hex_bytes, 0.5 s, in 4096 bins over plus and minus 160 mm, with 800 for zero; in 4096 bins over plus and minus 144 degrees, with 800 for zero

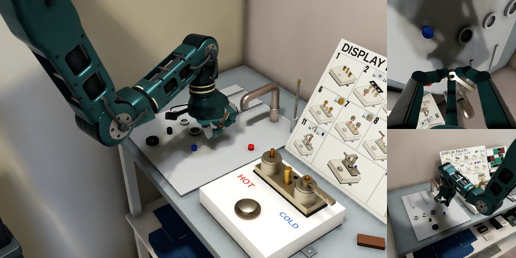R 43 645 888, 29 86 43, 31 -51 81, 14, tips 0 -14 151, 14 8 152, -14 8 151. Base. Camera 693, -2 59 80, 100 4 0

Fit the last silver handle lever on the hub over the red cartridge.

60B72F64284A86A67AFFF8008008008008008007FF80D801800800800
